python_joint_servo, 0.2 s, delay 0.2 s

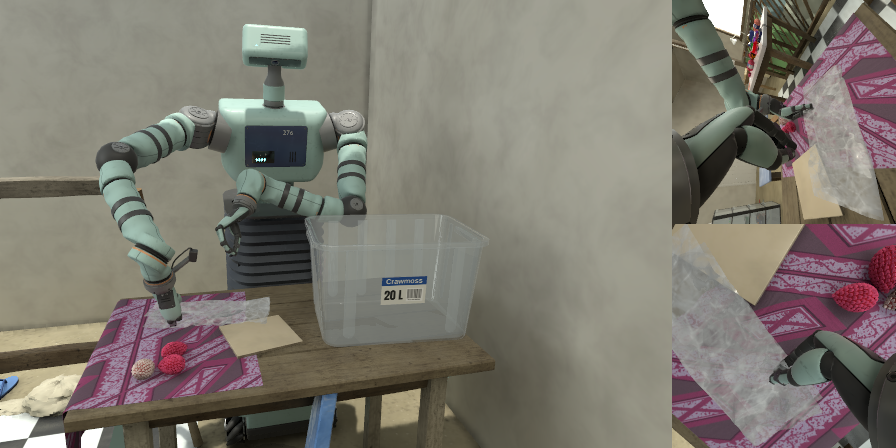R joints 78 55 -94 68 132 -79 44, 480 -286 635, -82 9 -57, 58 8 -81, 0, tips 13 33 106, 14 44 106, 6 36 62. L joints 59 4 -67 107 34 -105 56, 401 -152 754, 41 14 -90, -49 87 -9, 0, tips 11 -36 103, 18 -42 105, 3 -41 105. Torso joints 143. Camera 1529 -192 1109, -93 26 -24, 26 97 2
right.servo_j([1.356, 0.967, -1.646, 1.184, 2.297, -1.379, 0.769])
right.gripper.move(0.000)
right.move_thumb(0.013, 0.033, 0.106)
right.move_index(0.014, 0.044, 0.106)
right.move_middle(0.006, 0.036, 0.062)
left.servo_j([1.026, 0.075, -1.173, 1.872, 0.593, -1.828, 0.986])
left.gripper.move(0.000)
left.move_thumb(0.011, -0.036, 0.103)
left.move_index(0.018, -0.042, 0.105)
left.move_middle(0.003, -0.041, 0.105)
torso.move(0.143)

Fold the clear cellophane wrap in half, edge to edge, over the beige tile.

right.move_thumb(0.014, 0.050, 0.100)
right.move_index(0.017, 0.029, 0.100)
right.move_middle(0.006, 0.036, 0.059)
left.move_thumb(0.010, -0.037, 0.103)
left.move_index(0.018, -0.041, 0.105)
left.move_middle(0.004, -0.040, 0.105)
